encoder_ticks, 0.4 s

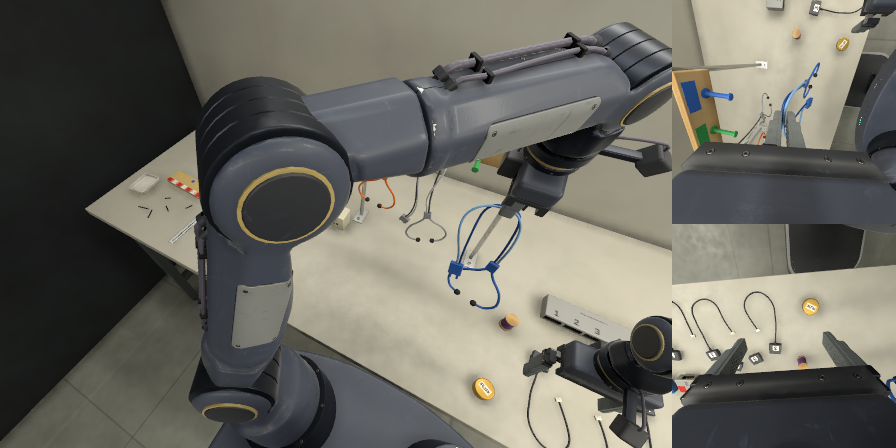R joints 8 5 -1 130 -28 45 11, 308 -281 185, 0 0 -100, 0 100 0, 110. L joints -59 34 -19 70 -12 82 131, 434 -66 423, 21 -1 -98, -98 2 -21, 6. Torso joints 563. Base. Camera 38 33 770, 54 29 -79, 46 -89 0
2142,2105,2035,3526,1725,2563,2171,110,1375,2430,1831,2843,1910,2986,3544,6,563,0,0,2048

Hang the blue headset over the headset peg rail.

2143,2105,2035,3527,1726,2563,2170,110,1452,2545,1835,2653,1931,3036,3482,6,563,0,0,2048
